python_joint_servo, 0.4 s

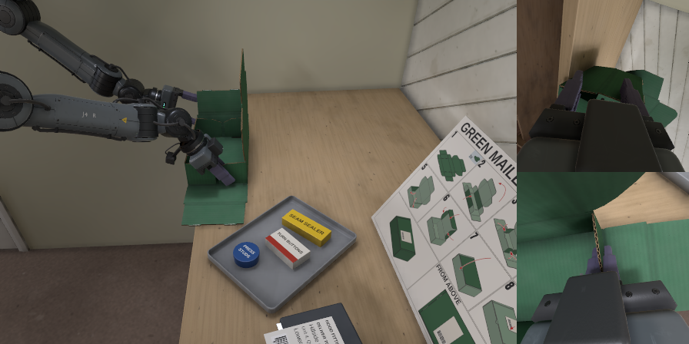R joints 9 17 -53 73 14 -44 44, 475 -113 842, 56 0 -83, 0 -100 -1, 7. L joints -29 -5 -9 85 11 13 94, 379 172 896, 93 3 -36, 35 13 93, 65. Torso joints 662. Base. Camera 541 -924 1455, 1 80 -59, 100 -4 -3
right.servo_j([0.159, 0.289, -0.922, 1.273, 0.253, -0.763, 0.768])
right.gripper.move(0.007)
left.servo_j([-0.504, -0.082, -0.161, 1.481, 0.185, 0.228, 1.636])
left.gripper.move(0.065)
torso.move(0.662)
base.move(0.000, 0.000, 0.000)

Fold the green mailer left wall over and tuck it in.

right.servo_j([0.156, 0.291, -0.927, 1.265, 0.247, -0.741, 0.768])
right.gripper.move(0.000)
left.servo_j([-0.418, -0.025, -0.356, 1.561, 0.381, -0.139, 1.076])
left.gripper.move(0.072)
